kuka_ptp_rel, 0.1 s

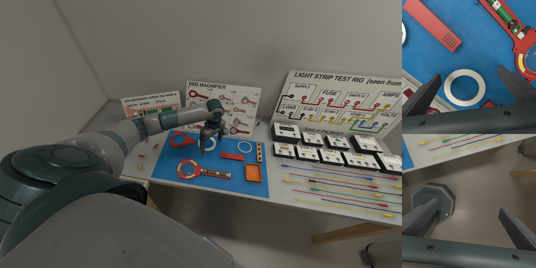R joints -15 124 15 121 -62 72 -145, 449 -426 430, 0 0 -100, 0 -100 0, 128. L joints 40 39 -51 99 -126 97 120, 571 270 57, -1 0 -100, -97 26 1, 118. Torso joints 897. Base. Head 33 50. Camera 120 42 755, 54 35 -77, 55 -84 0

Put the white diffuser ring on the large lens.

L: PTP_REL {A1 0.03, A2 0.18, A3 -0.43, A4 -1.45, A5 -0.17, A6 -1.48, A7 -3.48}
